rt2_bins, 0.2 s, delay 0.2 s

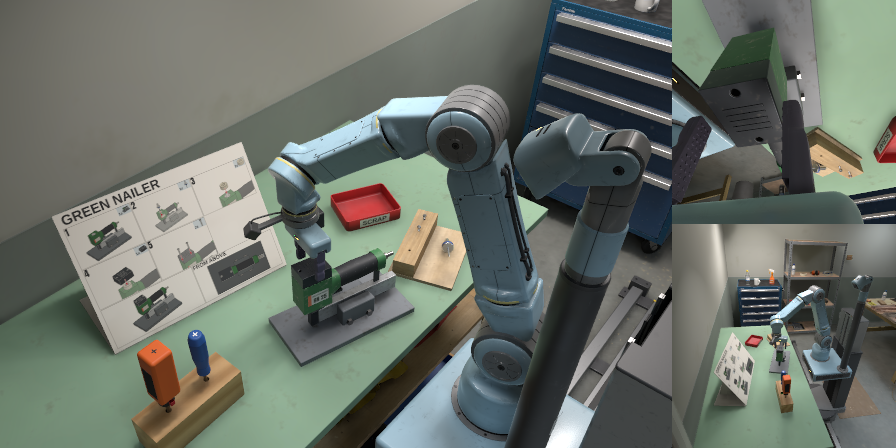R 460 104 197, -1 0 -100, 96 -28 -1, 60. Base. Camera -189 726 1016, 52 -57 -64, -74 -67 0

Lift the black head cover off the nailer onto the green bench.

0 127 128 126 128 128 128 43 128 128 128
